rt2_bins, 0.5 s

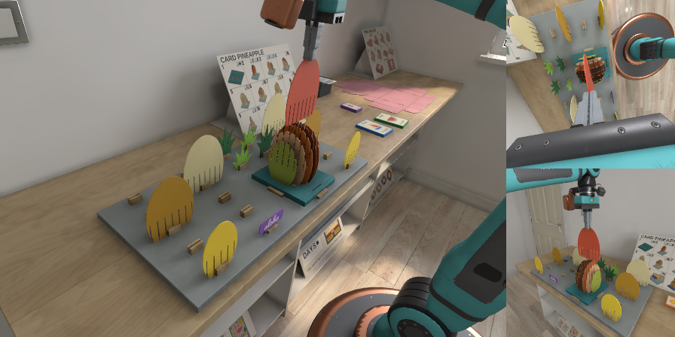R 479 126 364, 0 0 -100, -95 -31 0, 1. Camera -91 628 520, 71 -46 -53, -51 -86 6

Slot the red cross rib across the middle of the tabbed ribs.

0 128 128 116 128 128 128 254
